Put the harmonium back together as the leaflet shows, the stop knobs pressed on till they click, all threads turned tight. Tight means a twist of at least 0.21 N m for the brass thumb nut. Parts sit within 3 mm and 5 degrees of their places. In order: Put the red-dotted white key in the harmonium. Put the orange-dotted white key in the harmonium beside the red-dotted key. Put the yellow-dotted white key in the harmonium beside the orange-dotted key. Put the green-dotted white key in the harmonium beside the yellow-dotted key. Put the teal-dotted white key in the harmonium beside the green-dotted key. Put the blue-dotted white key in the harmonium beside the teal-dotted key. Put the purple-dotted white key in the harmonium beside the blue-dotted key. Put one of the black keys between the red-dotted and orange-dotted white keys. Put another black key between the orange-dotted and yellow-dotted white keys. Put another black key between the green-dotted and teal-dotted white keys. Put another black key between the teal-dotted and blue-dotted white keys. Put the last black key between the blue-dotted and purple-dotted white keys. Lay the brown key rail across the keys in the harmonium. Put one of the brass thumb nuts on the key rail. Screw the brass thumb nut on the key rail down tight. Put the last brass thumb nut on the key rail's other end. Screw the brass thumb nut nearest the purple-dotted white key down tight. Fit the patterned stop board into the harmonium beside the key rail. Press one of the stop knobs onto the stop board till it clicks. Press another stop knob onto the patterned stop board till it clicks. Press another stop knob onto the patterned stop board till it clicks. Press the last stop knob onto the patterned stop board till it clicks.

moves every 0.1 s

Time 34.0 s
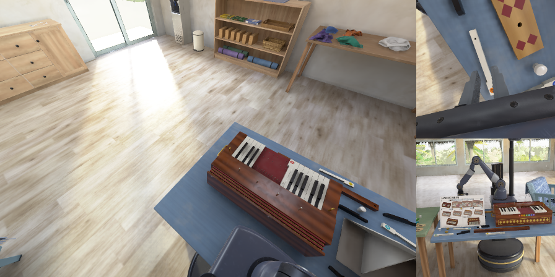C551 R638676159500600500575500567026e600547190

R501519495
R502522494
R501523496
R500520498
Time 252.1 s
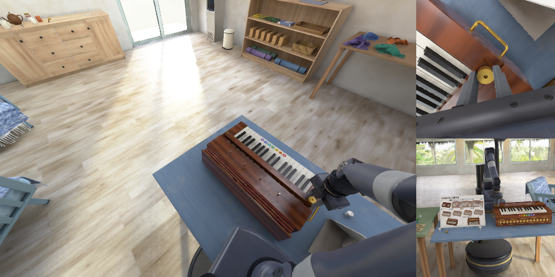C551 R604652293500600500513500401026e570527252

R500499500500511500500
R500499500500531500500
R500499500500545500500
R500499500500549500500
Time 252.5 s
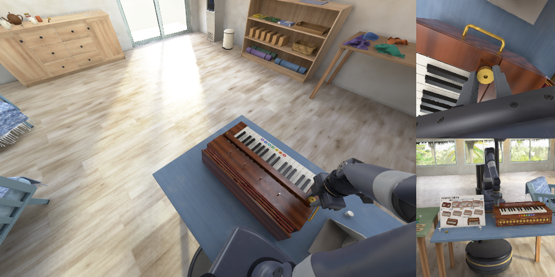C551 R604652293500600500474500403026e570527252

R500499500500549500500
R500499500500549500500
R500499500500550500500
R500499500500550500500
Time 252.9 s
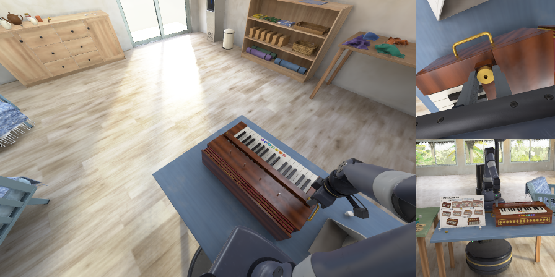C551 R603652293500600500415500447026e570527252

R500499500500550500500
R500499500500550500500
R500499500500550500500
R500499500500549500500
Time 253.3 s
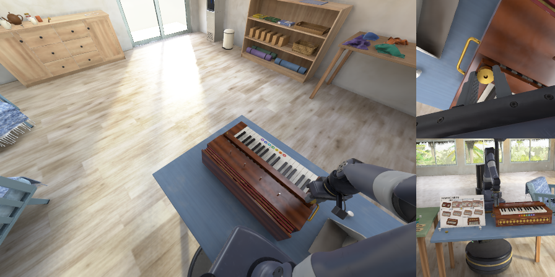C551 R603652293500600500402500519026e570527252

R500499500500550500500
R500499500500550500500
R500499500500550500500
R500499500500550500500
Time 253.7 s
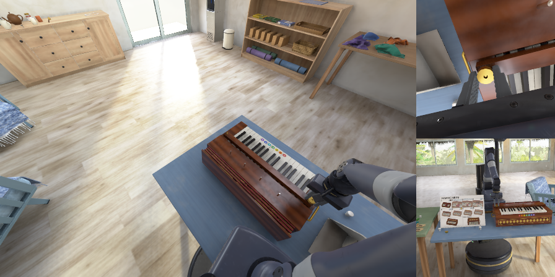C551 R603652293500600500441500581026e570527252

R500499500500550500500
R500499500500550500500
R500499500500544500500
R500499500500534500500
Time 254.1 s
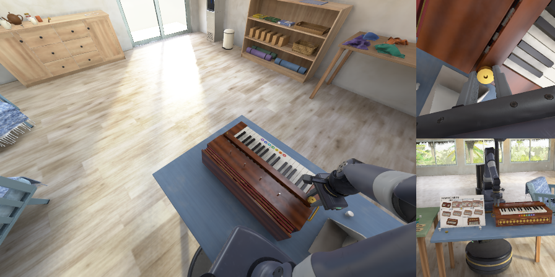C551 R603652293500600500509500600026e570527252

R500499500500527500500
R500499499500525500500
R500499499500524500500
R500499499500524500500
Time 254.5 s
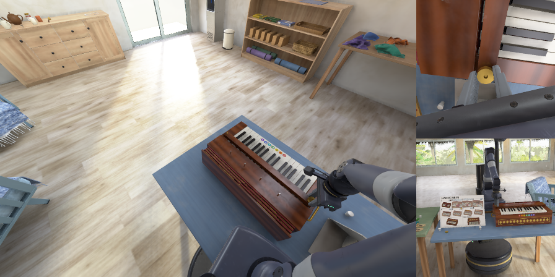C551 R603652293500600500546500589026e570527252

R500499499500525500500
R500499499500525500500
R500499499500525500500
R500499499500524500500
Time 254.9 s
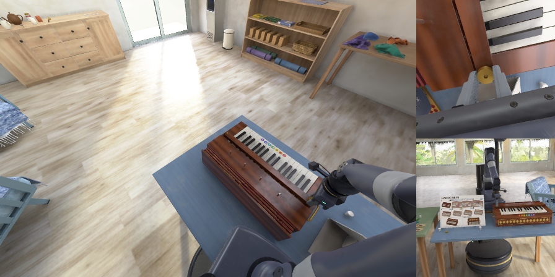C551 R603652293500600500575500566026e570527252

R500499499500525500500
R500499499500525500500
R500499499500522500500
R500500499500498500500
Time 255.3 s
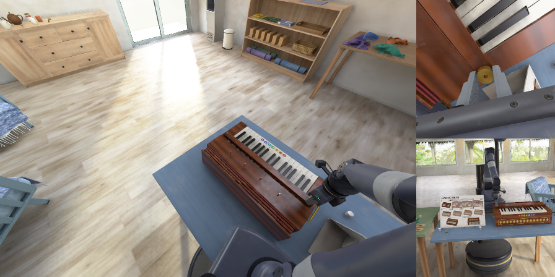C551 R603652293500600500593500537026e570527252

hold
hold
hold
hold
R500500500500502500500
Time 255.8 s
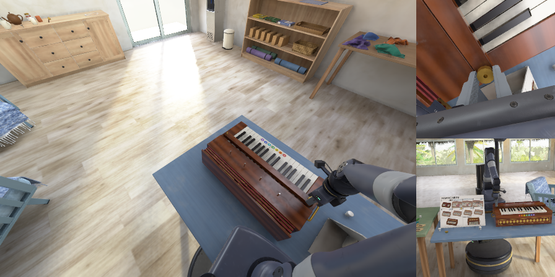C551 R604652293500600500590500544026e570527252

R500500500500505500500
R500500500500507500500
R500500499500507500500
R500500499500505500500
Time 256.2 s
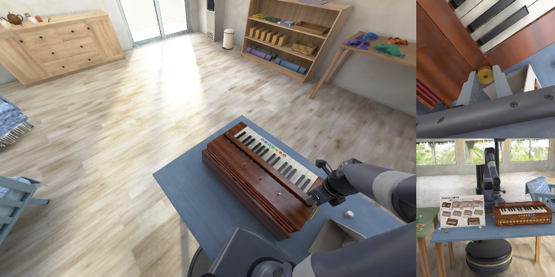C551 R603652293500600500592500538026e570527252

hold
hold
R500500499500502500520
hold
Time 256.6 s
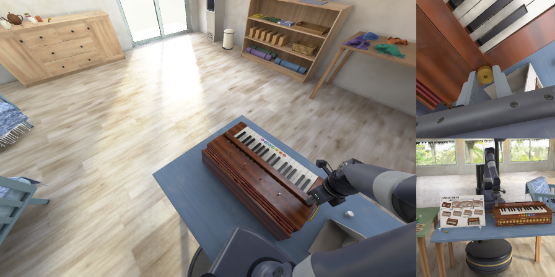C551 R603652293500600500593500537029e570527252

hold
R500499500
R500498500
R500490500
